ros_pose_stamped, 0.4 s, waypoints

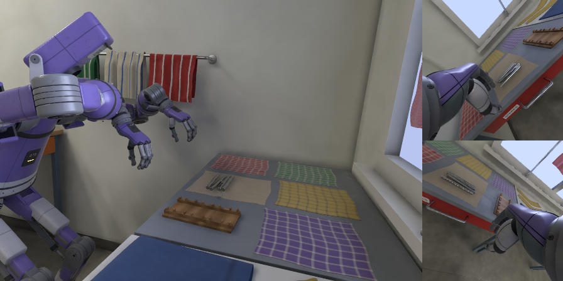R 441 54 874, 0 0 -100, 99 -17 0, 30, tips 15 24 124, 20 69 125, 4 69 125, -12 70 121. L 502 291 923, 21 11 -97, -97 18 -18, 45, tips 15 -16 124, 21 -77 125, 4 -77 126, -13 -77 121. Base. Camera 899 -728 1157, -26 94 -21, 96 27 6
right_pose: {position: {x: 0.4411, y: 0.0541, z: 0.8741}, orientation: {x: -0.766, y: -0.643, z: 0.000, w: 0.003}}
right_gripper: {position: 0.0300}
right_thumb: {thumb_x: 0.0151, thumb_y: 0.0242, thumb_z: 0.1244}
right_index: {index_x: 0.0204, index_y: 0.0695, index_z: 0.1248}
right_middle: {middle_x: 0.0041, middle_y: 0.0690, middle_z: 0.1251}
right_ring: {ring_x: -0.0122, ring_y: 0.0702, ring_z: 0.1213}
left_pose: {position: {x: 0.5024, y: 0.2910, z: 0.9232}, orientation: {x: -0.640, y: 0.760, z: -0.025, w: 0.115}}
left_gripper: {position: 0.0452}
left_thumb: {thumb_x: 0.0149, thumb_y: -0.0165, thumb_z: 0.1244}
left_index: {index_x: 0.0210, index_y: -0.0767, index_z: 0.1255}
left_middle: {middle_x: 0.0040, middle_y: -0.0766, middle_z: 0.1256}
left_ring: {ring_x: -0.0128, ring_y: -0.0774, ring_z: 0.1213}
base: {forward: 0.0000, left: 0.0000, turn_left: 0.000}

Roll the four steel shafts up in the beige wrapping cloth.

right_pose: {position: {x: 0.4410, y: 0.0542, z: 0.8735}, orientation: {x: -0.766, y: -0.643, z: 0.000, w: 0.003}}
right_gripper: {position: 0.0301}
right_thumb: {thumb_x: 0.0152, thumb_y: 0.0247, thumb_z: 0.1244}
left_pose: {position: {x: 0.4773, y: 0.2694, z: 0.8834}, orientation: {x: -0.644, y: 0.765, z: 0.001, w: 0.003}}
left_gripper: {position: 0.0453}
left_thumb: {thumb_x: 0.0151, thumb_y: -0.0162, thumb_z: 0.1243}
left_middle: {middle_x: 0.0040, middle_y: -0.0768, middle_z: 0.1257}
